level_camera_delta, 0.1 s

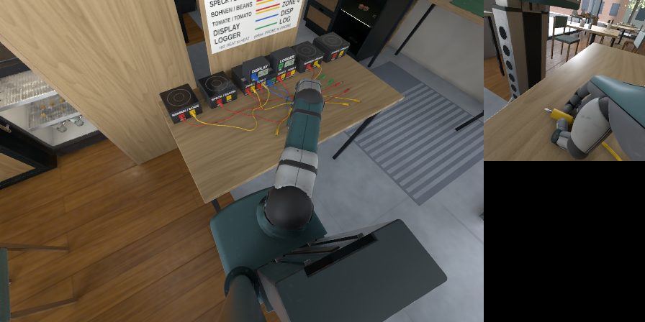R 287 782 568, 33 85 -42, -79 0 -62, 1, tips 18 35 105, 18 57 107, 7 44 65. Base. Head -23 62. Camera 1579, 0 88 47, 100 0 0

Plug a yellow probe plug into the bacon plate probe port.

R498484501501501498499t502514492i504484490m500500498 B500500500
